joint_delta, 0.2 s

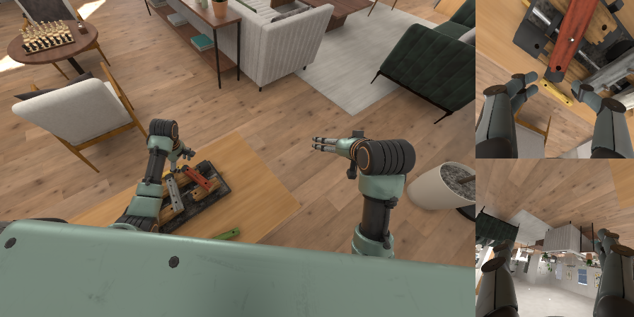R joints -1 13 140 2 -95 -86, 495 -282 378, 68 -13 -72, 1 99 -16, 126, tips 0 -75 146, 12 74 147, -12 74 147. L joints 10 8 95 7 -104 -13, 479 290 159, 1 1 -100, -97 23 0, 52, tips 0 35 145, 12 -34 147, -12 -34 147. Torso joints 881. Base. Camera 131 16 847, 50 5 -86, 10 -100 0

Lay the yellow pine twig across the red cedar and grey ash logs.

R498506502504500505500 L534577426580534673501t500501500i500499500m500499500 B500500500
